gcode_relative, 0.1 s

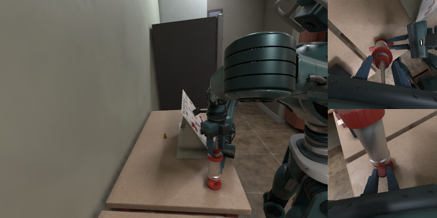R 342 142 44, 8 85 -52, 100 -10 0, 19. L 343 182 181, 0 0 -100, -58 -81 0, 47. Base. Camera 276 705 555, 43 -83 -36, -90 -42 -10

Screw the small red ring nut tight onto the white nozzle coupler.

T1 G91 G1 X0.0 Y0.0 Z0.0 A0.0 B0.0 C0.0 S0.3
T2 G91 G1 X0.0 Y0.0 Z0.0 A0.0 B0.0 C0.0 S41.7
